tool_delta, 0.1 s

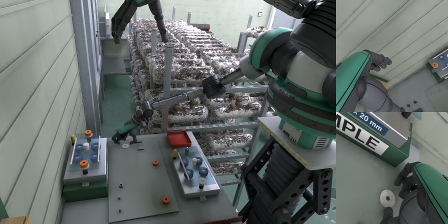R -171 701 905, -1 100 -1, -100 -1 -10, 28, tips 16 17 106, 16 77 108, 6 44 74, -10 40 66, -22 39 60. L -58 114 578, 0 100 0, 98 0 22, 96, tips 15 12 123, 21 -106 124, 4 -106 125, -13 -107 122, -28 -104 102. Base. Camera 720, 3 48 87, 100 -6 0

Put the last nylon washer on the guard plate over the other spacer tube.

R500499505500500500501t499501500i500500500m500500500r500500499l500500500 L500500500 B500500500
